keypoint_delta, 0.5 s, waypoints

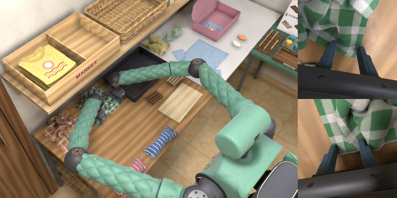R -153 1656 1246, 0 100 0, -80 0 60, 43. L -263 1656 1083, 0 100 0, 82 0 -57, 41. Base. Camera 2474, 3 80 61, 100 -4 0

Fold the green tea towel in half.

R500504500499501500500500501 L500505500 B500500500
